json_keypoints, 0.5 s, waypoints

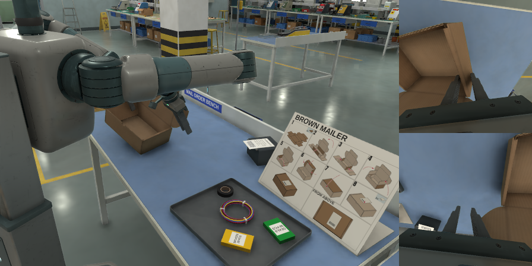R 570 -136 123, 38 -17 -91, 43 90 1, 32. L 611 235 132, 34 -4 -94, 20 98 4, 32. Base. Camera -416 -827 684, 76 48 -43, 54 -84 1
{"right": {"points": [525.0, -115.1, 231.9, 559.1, -159.3, 122.5, 581.8, -112.0, 123.0]}, "left": {"points": [569.7, 239.2, 245.0, 616.2, 260.3, 133.3, 605.6, 209.0, 131.4]}, "base": [0.0, 0.0, 0.000]}

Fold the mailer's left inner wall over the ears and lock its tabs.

{"right": {"points": [534.9, -252.0, 220.0, 518.8, -297.0, 100.4, 598.6, -248.8, 108.1]}, "left": {"points": [571.5, 356.5, 261.1, 581.1, 381.8, 141.4, 570.7, 331.0, 141.1]}, "base": [0.1, -0.2, 0.000]}
